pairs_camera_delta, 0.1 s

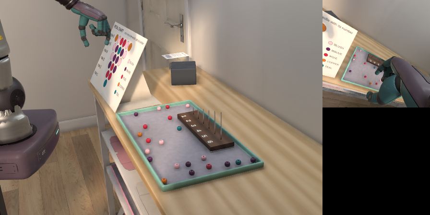R -208 -212 1295, 5 92 38, 99 -9 9, 32, tips 15 14 124, 15 78 125, 6 44 75, -10 40 66, -22 39 60. Camera 598, -5 -92 -39

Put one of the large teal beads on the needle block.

position x=+44 y=+28 z=-4 rotation rx=-0.2 ry=-10.0 rz=-4.7 grip=-14 thumb thumb_x=+0 thumb_y=+9 thumb_z=+0 index index_x=+0 index_y=-12 index_z=+0 middle middle_x=+0 middle_y=-1 middle_z=+1 ring ring_x=+0 ring_y=+0 ring_z=+0 little little_x=+0 little_y=+0 little_z=+0
